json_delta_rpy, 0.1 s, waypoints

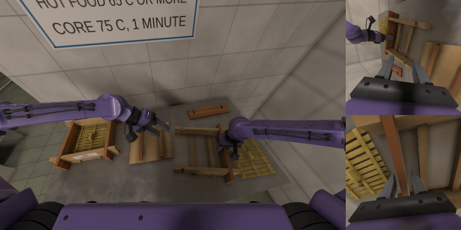R 366 -267 902, 0 -1 -100, 4 100 -1, 40. L 372 45 1074, 0 -69 -72, -1 72 -69, 50. Base. Head 0 52. Camera 126 0 1494, 62 0 -78, 0 -100 0

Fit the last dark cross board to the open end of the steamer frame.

{"right": {"position": {"x": 10.0, "y": 0.0, "z": 50.0}}, "left": {"position": {"x": 40.0, "y": 8.0, "z": 6.0}, "rotation": {"roll": 0.3, "pitch": 0.1, "yaw": -0.2}, "grip": 0.47}, "base": {"forward": 0.3, "left": 0.0, "turn_left": 0.0}, "head": {"pan": -0.2, "tilt": -0.3}}
